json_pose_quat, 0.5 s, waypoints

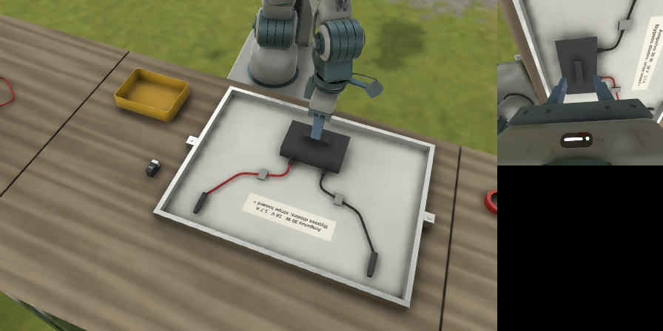R 425 198 102, -1 0 -100, 100 -7 -1, 52. Camera 1059 218 782, -56 -16 -81, -30 95 2
{"arm": {"position": [0.425, 0.198, 0.102], "rotation": [0.002, -0.732, -0.681, 0.002], "gripper": 0.052}}

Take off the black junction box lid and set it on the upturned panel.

{"arm": {"position": [0.421, 0.198, 0.051]}}
